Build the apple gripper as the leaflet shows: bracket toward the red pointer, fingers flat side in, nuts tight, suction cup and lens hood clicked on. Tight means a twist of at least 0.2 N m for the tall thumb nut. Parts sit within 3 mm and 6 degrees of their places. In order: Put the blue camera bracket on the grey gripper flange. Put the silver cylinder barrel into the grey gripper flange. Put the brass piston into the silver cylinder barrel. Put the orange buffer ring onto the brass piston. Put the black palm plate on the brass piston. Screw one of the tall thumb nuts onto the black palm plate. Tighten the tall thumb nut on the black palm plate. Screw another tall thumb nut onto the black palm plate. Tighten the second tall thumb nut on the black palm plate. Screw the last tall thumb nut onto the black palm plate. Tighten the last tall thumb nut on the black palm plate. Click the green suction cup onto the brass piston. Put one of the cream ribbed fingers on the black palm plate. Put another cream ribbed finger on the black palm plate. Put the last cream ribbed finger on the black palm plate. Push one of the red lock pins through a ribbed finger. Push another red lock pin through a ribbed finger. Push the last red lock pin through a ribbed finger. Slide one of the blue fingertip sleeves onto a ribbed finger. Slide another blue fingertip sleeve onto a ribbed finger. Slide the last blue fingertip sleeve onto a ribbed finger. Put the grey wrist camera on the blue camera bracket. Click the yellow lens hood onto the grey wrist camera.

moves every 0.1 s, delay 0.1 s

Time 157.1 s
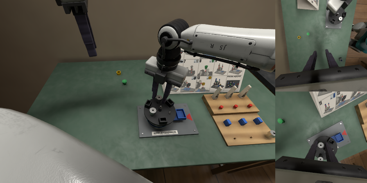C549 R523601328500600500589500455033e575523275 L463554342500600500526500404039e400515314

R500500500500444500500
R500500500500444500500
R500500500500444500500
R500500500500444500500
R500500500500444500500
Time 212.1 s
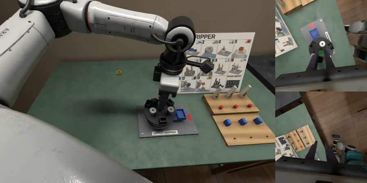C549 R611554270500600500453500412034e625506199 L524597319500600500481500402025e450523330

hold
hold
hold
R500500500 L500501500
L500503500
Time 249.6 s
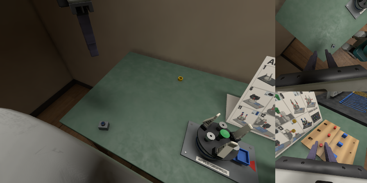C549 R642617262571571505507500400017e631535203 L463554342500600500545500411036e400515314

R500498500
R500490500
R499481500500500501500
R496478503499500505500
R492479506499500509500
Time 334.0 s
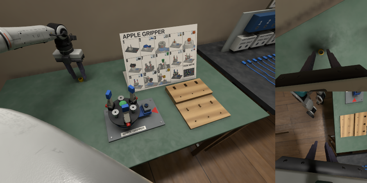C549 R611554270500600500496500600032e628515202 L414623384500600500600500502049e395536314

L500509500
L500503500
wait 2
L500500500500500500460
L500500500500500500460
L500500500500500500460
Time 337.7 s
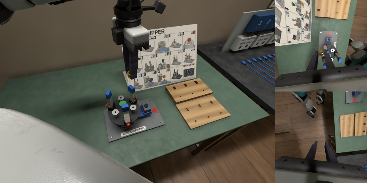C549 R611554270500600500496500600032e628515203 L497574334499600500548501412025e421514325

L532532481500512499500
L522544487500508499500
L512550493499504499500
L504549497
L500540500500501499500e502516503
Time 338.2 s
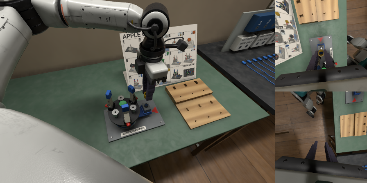C549 R611554270500600500496500600032e628515202 L510596326499600499532500405025e435521330

L500528500e501508501
L500514500501500500500e500506501
L499504500e501502500
L499500501e499500500
Le499501500
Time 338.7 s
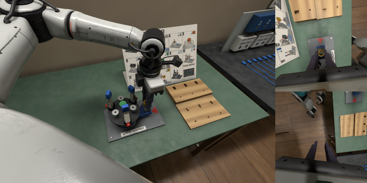C549 R611554270500600500496500600032e628515202 L510606326500600500532500405025e436526331

hold
hold
L500503500
L500506500
L500506500
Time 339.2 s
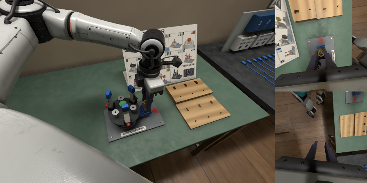C549 R611554270500600500496500600032e628515202 L510607326500600500532500405025e436527331

L500505500
hold
hold
hold
L500502500
L500504500
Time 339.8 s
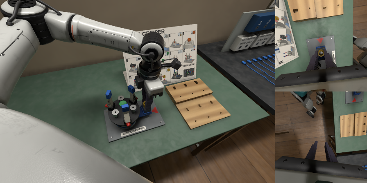C549 R611554270500600500496500600032e628515202 L510609326500600500532500405025e436528331

L500505500
L500505500
L500505500
hold
hold
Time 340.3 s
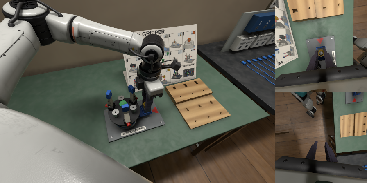C549 R611554270500600500496500600032e628515203 L510610327500600500532500405024e437528331

L500503500
L500501500
L500500500
L500498500
hold
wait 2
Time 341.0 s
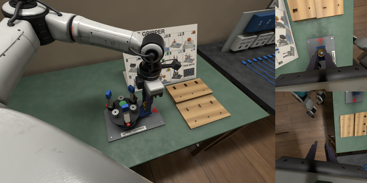C549 R611554270500600500496500600032e628515202 L510609326500600500532500405024e437528331

L500501500
L500502500
L500502500
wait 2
L500501500500500500514
L500501500500500500511
hold
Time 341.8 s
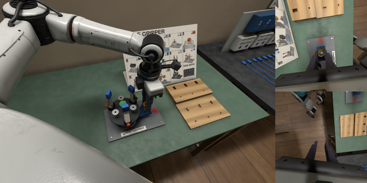C549 R611554270500600500496500600032e628515203 L510610326500600500532500405024e437528331

hold
hold
hold
L500493500
L500480500
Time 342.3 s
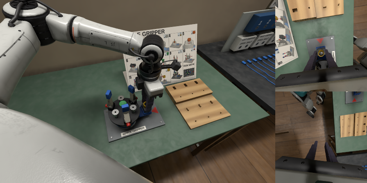C549 R611554270500600500496500600032e628515202 L510610326500600500532500405035e437528331

L499466501
L497456501500499500500
L493451502500497500500e491477495
L486451505499495500500e486477493
L478455508499493501500
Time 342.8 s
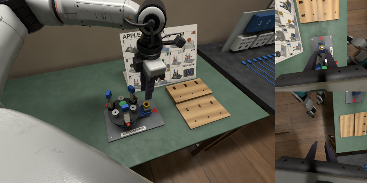C549 R611554270500600500496500600032e628515202 L508588327500600501535500406035e433520329

L470460510500490501500
L464466512500488500500
L459472514500486500500
L457475515500485501500
L457475515500485501500
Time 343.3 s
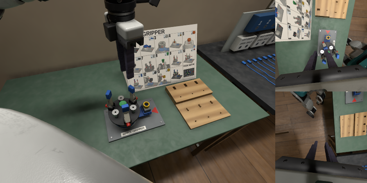C549 R611554270500600500496500600032e628515202 L489568334501600500554500416035e417514323

L457476515499485501500
L457477515499486501500e475499485
L462479514500487501500e479498486
L471484511500490501500
L482490507500494501500
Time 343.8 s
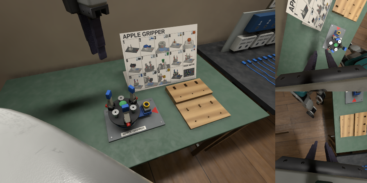C549 R611554270500600500496500600032e628515202 L466556341501600500575499433035e402514315

L492496503
hold
L501500500
hold
hold
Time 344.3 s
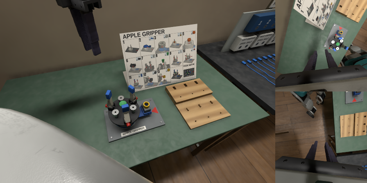C549 R611554270500600500496500600032e628515202 L463554342500600500577500436035e400514313

hold
hold
hold
hold
hold
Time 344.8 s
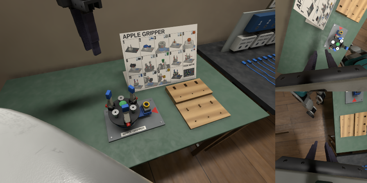C549 R611554270500600500496500600032e628515202 L463554342500600500577500436035e400514314

hold
hold
hold
hold
hold
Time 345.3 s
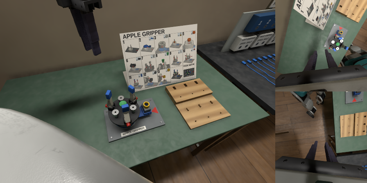C549 R611554270500600500496500600032e628515202 L463554342500600500577500436035e400514314

done
